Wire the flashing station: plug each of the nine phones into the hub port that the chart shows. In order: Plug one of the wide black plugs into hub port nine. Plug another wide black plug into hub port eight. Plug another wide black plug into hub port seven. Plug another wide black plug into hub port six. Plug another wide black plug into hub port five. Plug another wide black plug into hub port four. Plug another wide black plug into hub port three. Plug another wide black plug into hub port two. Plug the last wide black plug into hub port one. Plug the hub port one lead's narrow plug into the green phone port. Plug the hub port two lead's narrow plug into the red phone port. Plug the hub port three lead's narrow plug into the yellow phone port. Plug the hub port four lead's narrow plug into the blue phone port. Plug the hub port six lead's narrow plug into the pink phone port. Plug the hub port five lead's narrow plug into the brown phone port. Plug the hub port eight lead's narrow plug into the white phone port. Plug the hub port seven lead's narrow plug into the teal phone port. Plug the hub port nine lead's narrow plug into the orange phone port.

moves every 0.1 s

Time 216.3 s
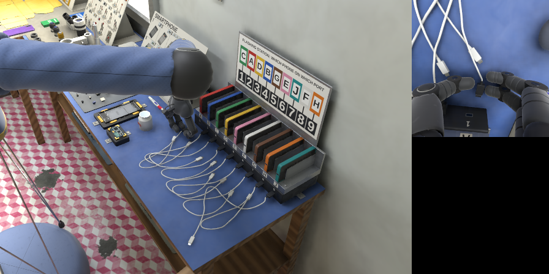C541 R479747545503600502437500577019t500478658i515520660m485520660e487615445

R499498501498502503500
R499497501496503505500
R499496501495504506500
R499497502495504506500
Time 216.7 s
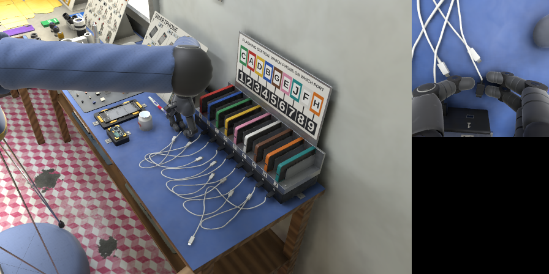C541 R479746545497600498440500580020t500478658i515520660m485520660e486615449

hold
hold
hold
Rt500504500i500496500m500496500
Rt500505500
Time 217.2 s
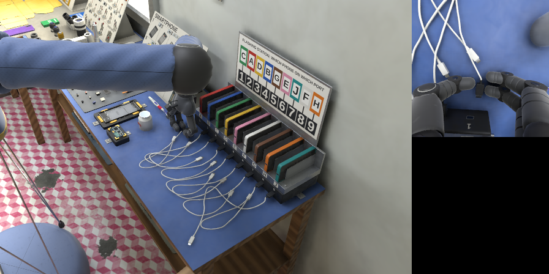C541 R479746545493600495441500581016t500480658i515519660m485518660e486615451

Ri500495500m500496500
Rt500504500i500495500m500496500
Rt500498500m500500501
Rt500498500i500495500m500501500
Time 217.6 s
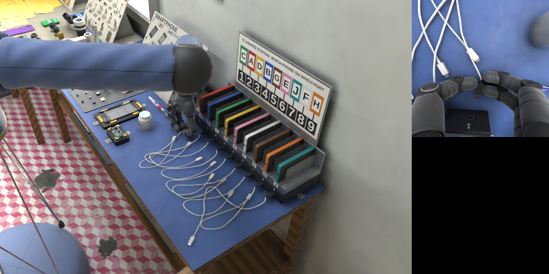C541 R479746545494600495441500581010t500482659i515513660m485516660e486615451

Ri500495500
hold
Rt500501500i500499500
Rt500504498i500499499m500497499
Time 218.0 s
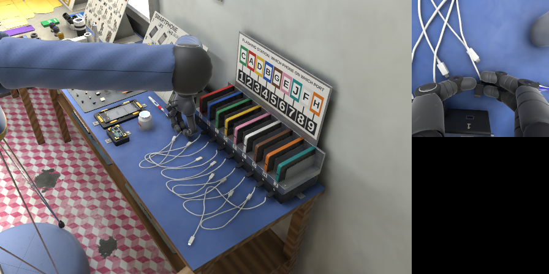C541 R479746545494600495441500581009t500481659i515509660m485517660e486615451

Rt500504500i500497500m500497500
Rt500505500m500495500
Rt500502500i500499500m500498500
Rt500506497i500496498m500495498
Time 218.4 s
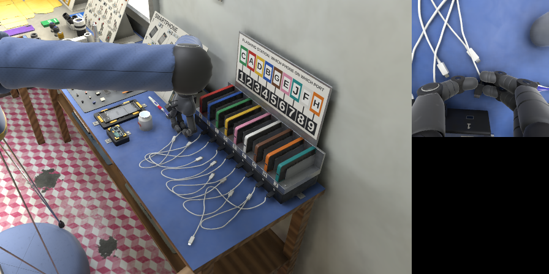C541 R479746545494600495441500581005t500484659i515508660m485516661e486615451

Rt500509495i500493496m500492496
hold
Rt500509495
Ri500494497
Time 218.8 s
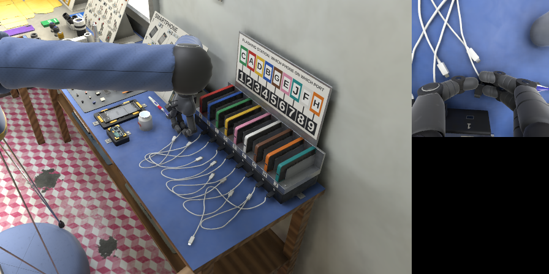C541 R479746545494600495441500581003t500485659i515506660m485515660e486615451

hold
hold
R501489499500499500500
R503481498501498498500
R505483497503494495500
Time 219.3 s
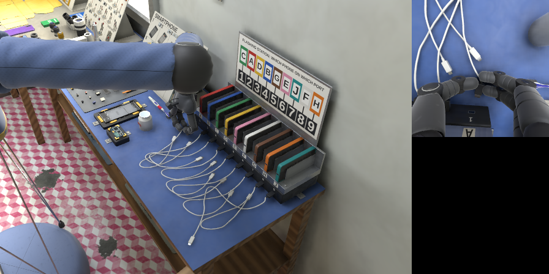C541 R480742545495600496440500580003t500485659i515506660m485515660e486613449

R505493496504490492500
R507498496503491492500e500496489
R507500497502493494500e500497492
R504500499e500499496
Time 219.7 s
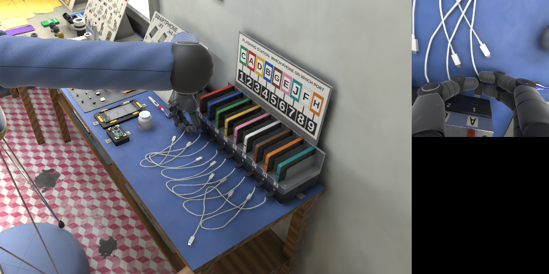C541 R483741543504600500431503572003t500485659i515506660m485515660e487610445

R500500500501499499500e500501496
hold
hold
hold
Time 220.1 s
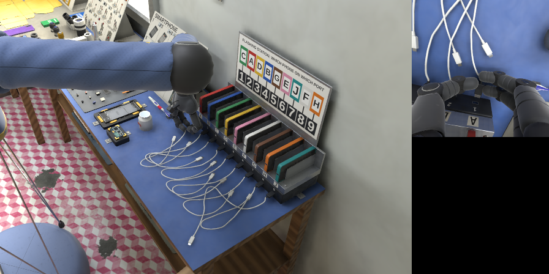C541 R484741543505600502430503572003t500485659i515506660m485515660e487610444

hold
hold
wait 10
R503499502500499499500
R507499505
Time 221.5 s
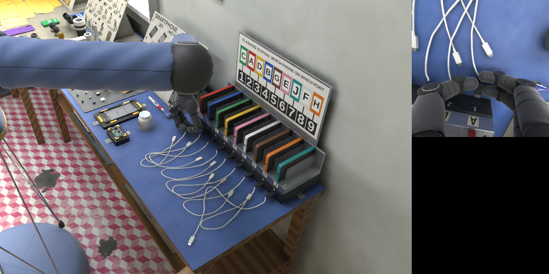C541 R484741543506600502430503571003t500485659i515506660m485515660e487610445

R508499506499499500500
R506498505
R504498503
hold
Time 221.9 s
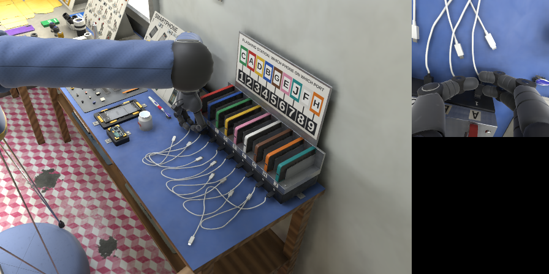C541 R487741545505600501429503571003t500485659i515506660m485515660e487610447

hold
hold
R500499501
R500500502
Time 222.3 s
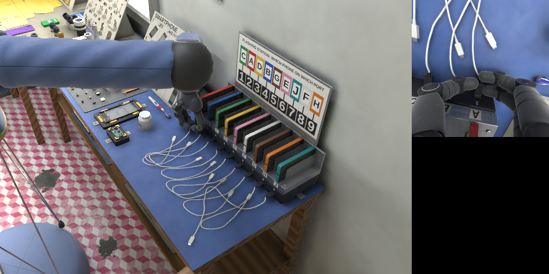C541 R488741546505600501429503571003t500485659i515506660m485515660e487610447

R501500503
R501500502
hold
hold
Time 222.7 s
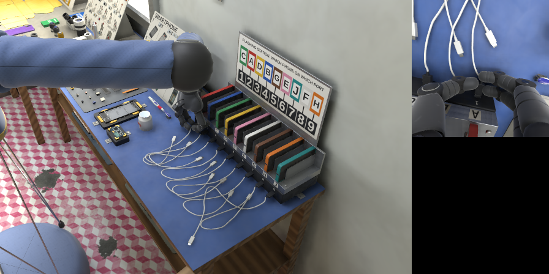C541 R488742546505600501429503571003t500485659i515506660m485515660e487611448

R499498500
R498499499
hold
hold
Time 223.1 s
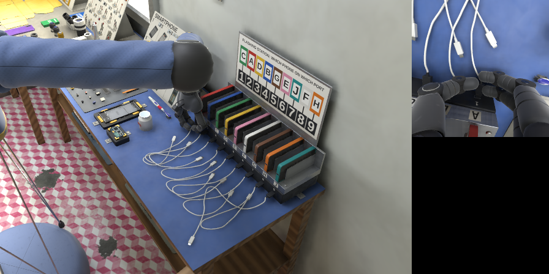C541 R488742546505600501429503571002t500485659i515505659m485514660e487611447

R500499501
R501499502
hold
hold
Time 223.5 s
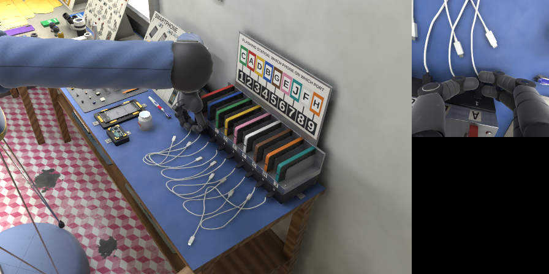C541 R488742546505600501429503571002t500485659i515505659m485514659e487611448

hold
R495499498501501500500
R488500495501503501500
R483502492501504502500
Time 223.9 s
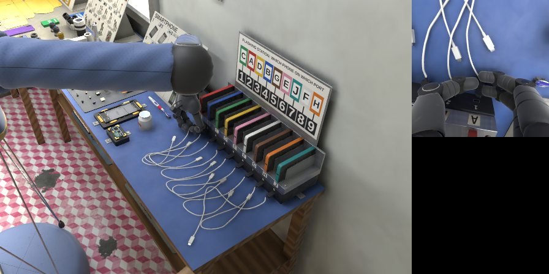C541 R486743545505600501431502572002t500485659i515505659m485514659e487612446

R482503493501505502500
R485505495
R488506497500502501500e500503500
R494504499e500501500
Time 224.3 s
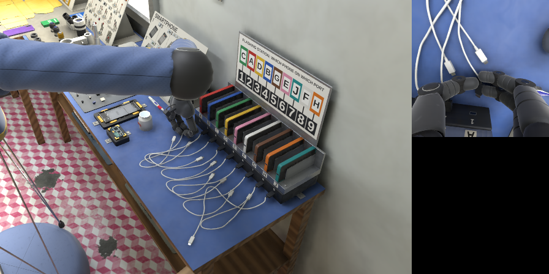C541 R480745543503600502435500576001t500485659i515505659m485514659e487614444

R498500500500501500500
R499499500
hold
hold
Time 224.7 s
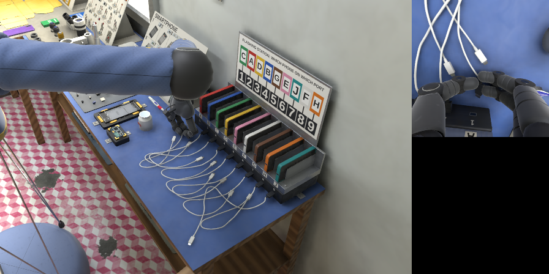C541 R480746543503600502435500576001t500485659i515504659m485514659e487613444

hold
Rt500508495i500497497m500494498
Rt500502498i500505500m500499500
Rt500495499i500513501m500505501
Rt500493500i500515501m500507501
Rt500492500m500507501
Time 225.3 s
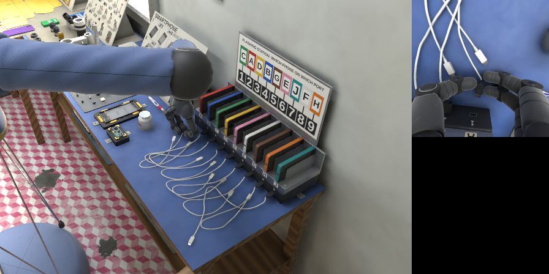C541 R480746542503600502435500576015t500480658i515517660m485518660e487614444

Rt500496500m500504500
Rt500499500m500501500
hold
hold
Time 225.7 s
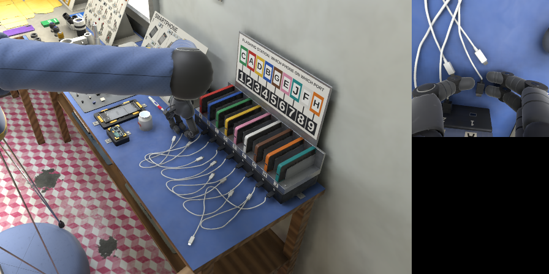C541 R480746543503600502435500576020t500478658i515520660m485521660e487614444

hold
R499500500
R499501501
R498501501500501500500
hold
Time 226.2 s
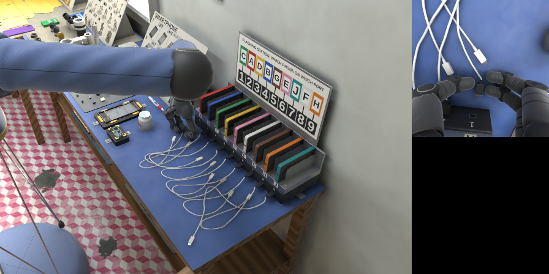C541 R480746543503600502436500577020t500478658i515520660m485521660e487614444

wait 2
Rt500506500i500495500m500495500
hold
Rm500495500
Rt500503500i500495500m500495500
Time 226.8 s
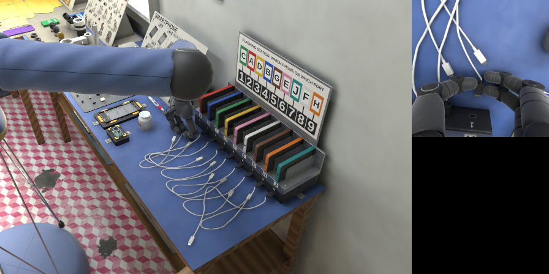C541 R480746543503600502436500577010t500483658i515516660m485517660e487614444

Rt500498500i500495500m500501500
Ri500495500m500501500
Ri500495500
Ri500495500
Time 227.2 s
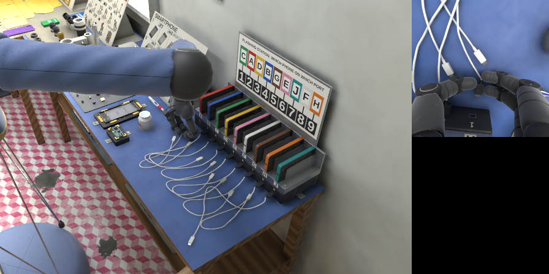C541 R480746543503600502436500577010t500482659i515511660m485517660e487614444

Rt500502499i500500499m500498499
Rt500506498i500498498m500495498
Rt500509496i500496497m500493497
Rt500508496m500493497
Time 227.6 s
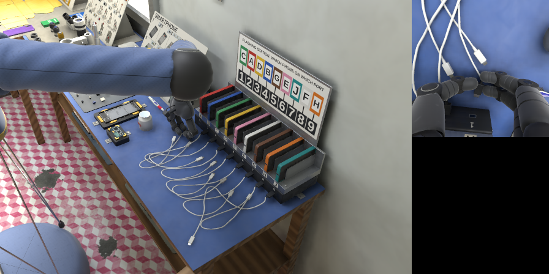C541 R480746543503600502436500577005t500484658i515508659m485516660e487614444

Rt500508496i500495498
Rm500492497
hold
Rt500508496
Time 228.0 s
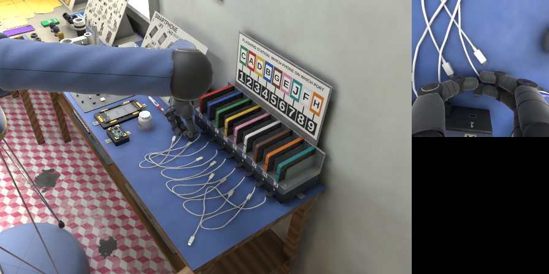C541 R480746543503600502436500577004t500485658i515507659m485516660e487614444

Ri500495498
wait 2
R501488500500499500500
R504479500500498499500
R507483501499495498500t500509495m500491496
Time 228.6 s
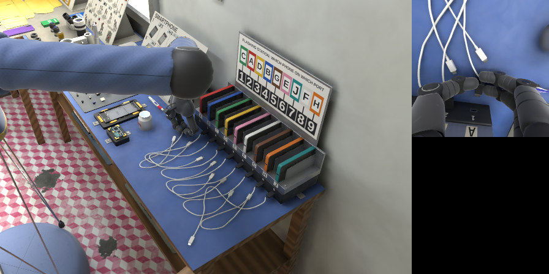C541 R481743543503600503435500576003t500485658i515506659m485516660e487612443

R509493501498493497500
R506499501
hold
hold
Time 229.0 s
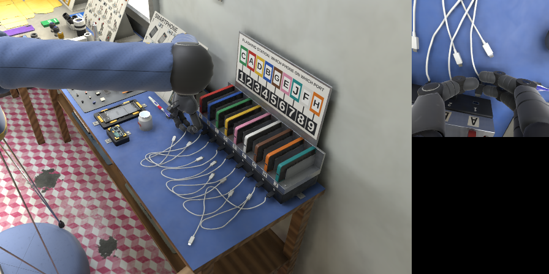C541 R484741543506600501430503572003t500485658i515506659m485516661e487611444

hold
hold
hold
hold
hold
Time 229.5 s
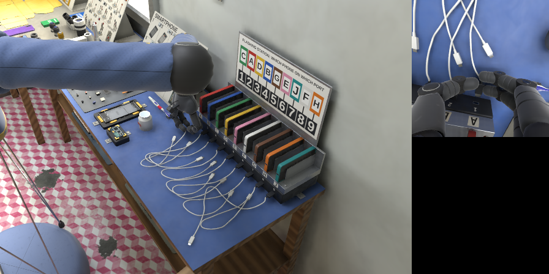C541 R484741543506600501430503572003t500486658i515506659m485516661e487611444

hold
R503497504501500501500
R507495507502500501500
R508496507502500501500
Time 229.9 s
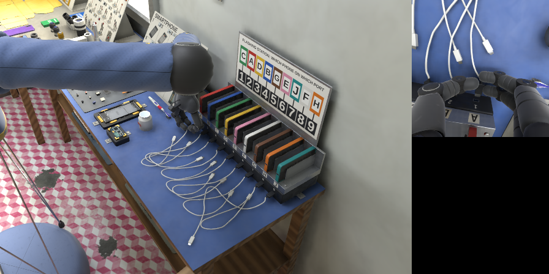C541 R485741544505600502430501572003t500486658i515506659m485516661e487611444

R506497505
R503498503
R501498502
hold
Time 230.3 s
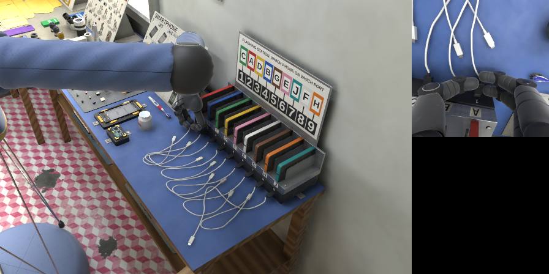C541 R487740546504600503430500572002t500486658i515506659m485516661e487611444

R499499500
hold
hold
R499499501
R499500501
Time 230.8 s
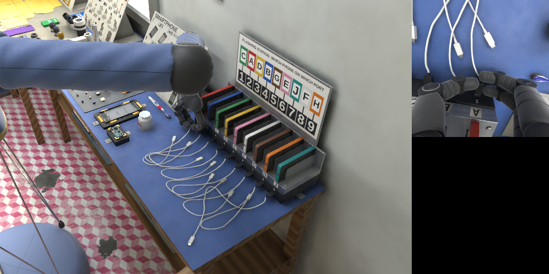C541 R488741546504600503430500572003t500486658i515506659m485516661e487611445

R499501501
R500501501
hold
hold
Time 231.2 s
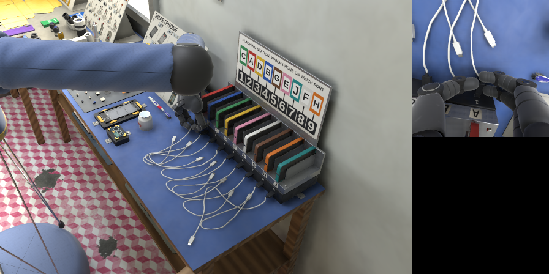C541 R488742546504600503430500572002t500486658i515506659m485516661e487611445

hold
R497498499
R496498498501500499500
R497498498505502497500
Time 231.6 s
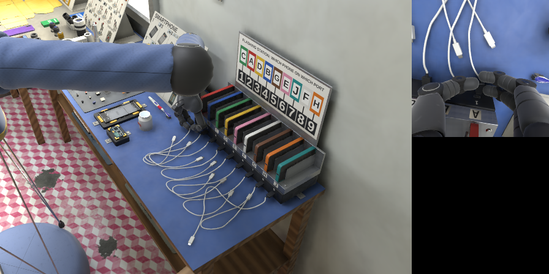C541 R487741546504600504430500572002t500486658i515506659m485516661e487611444

R497497498509505495500e499502474
R498496498510506494500
R498496499509505495500
R499498500506502497500
